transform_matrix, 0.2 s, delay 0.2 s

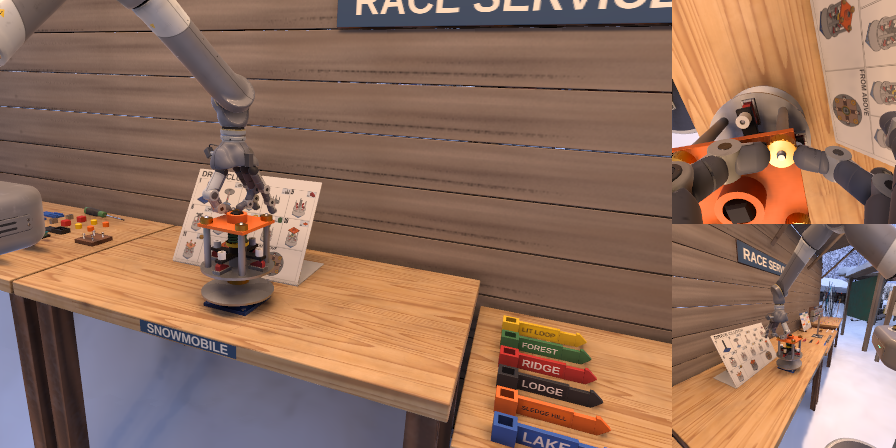R 633 -95 215, 0 0 -100, 95 -30 0, 19, tips 0 -24 158, 30 97 175, 0 18 160, -30 101 174. Base. Camera -290 -714 496, 90 34 -27, 36 -93 5
matrix: 0.303 0.953 -0.003 0.633 0.953 -0.303 0.004 -0.095 0.003 -0.004 -1.000 0.215; gripper: 0.019; thumb: 0.000 -0.024 0.158; index: 0.030 0.097 0.175; middle: 0.000 0.018 0.160; ring: -0.030 0.101 0.174
base: 0.000 0.000 0.000

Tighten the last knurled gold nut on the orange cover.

matrix: 0.390 0.921 -0.002 0.633 0.921 -0.390 0.004 -0.095 0.003 -0.004 -1.000 0.211; gripper: 0.004; thumb: 0.000 -0.012 0.152; index: 0.030 0.095 0.176; middle: 0.000 -0.002 0.149
